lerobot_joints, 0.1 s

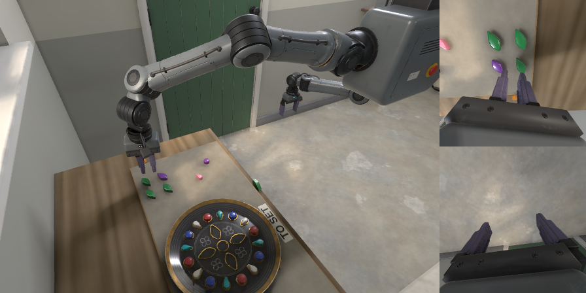R joints 21 -7 -18 65 1 -87 18, 528 -81 577, 0 0 -100, 0 100 0, 94. L joints 8 108 -59 57 -53 42 45, 146 854 847, 0 0 -100, 26 97 0, 23. Torso joints 293. Base. Camera -474 922 1410, 68 -36 -64, -47 -88 -1
{"right_j1.pos": 21.0, "right_j2.pos": -6.9, "right_j3.pos": -17.6, "right_j4.pos": 65.3, "right_j5.pos": 1.0, "right_j6.pos": -87.4, "right_j7.pos": 17.9, "right_grip.pos": 100, "left_j1.pos": 8.2, "left_j2.pos": 108.4, "left_j3.pos": -59.4, "left_j4.pos": 56.6, "left_j5.pos": -53.5, "left_j6.pos": 41.6, "left_j7.pos": 44.7, "left_grip.pos": 24, "t1.pos": 293.0, "forward.pos": 0.0, "left.pos": 0.0, "turn_left.pos": 0.0}

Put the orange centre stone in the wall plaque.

{"right_j1.pos": 20.9, "right_j2.pos": -7.0, "right_j3.pos": -17.5, "right_j4.pos": 65.4, "right_j5.pos": 1.0, "right_j6.pos": -87.4, "right_j7.pos": 17.8, "right_grip.pos": 100, "left_j1.pos": -6.8, "left_j2.pos": 105.8, "left_j3.pos": -42.2, "left_j4.pos": 51.1, "left_j5.pos": -57.5, "left_j6.pos": 41.9, "left_j7.pos": 49.2, "left_grip.pos": 24, "t1.pos": 293.0, "forward.pos": 0.0, "left.pos": -0.1, "turn_left.pos": 0.0}
